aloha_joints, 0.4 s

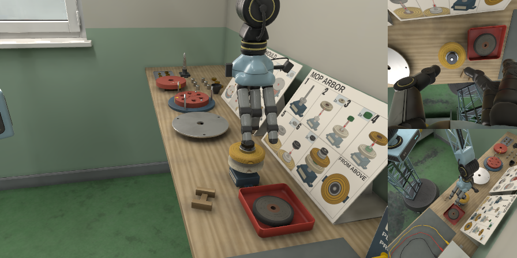R joints 1 40 -19 107 22 34 90, 690 -178 1047, 4 -1 -100, -56 -83 -1, 56, tips 0 -40 176, 30 115 164, 0 39 178, -30 115 165. Torso joints 679. Base. Camera 137 -635 1372, 56 69 -45, 78 -62 2
[0.021, 0.706, -0.332, 1.865, 0.390, 0.589, 1.564, 0.37, 0.000, -0.040, 0.176, 0.030, 0.115, 0.164, 0.000, 0.039, 0.178, -0.030, 0.115, 0.165, 0.679, 0.000, 0.000, 0.000]

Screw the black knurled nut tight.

[0.053, 0.488, -0.263, 2.180, 0.587, 0.225, 1.335, 0.39, 0.000, -0.042, 0.175, 0.030, 0.124, 0.157, 0.000, 0.040, 0.178, -0.030, 0.124, 0.157, 0.678, 0.000, 0.000, 0.000]
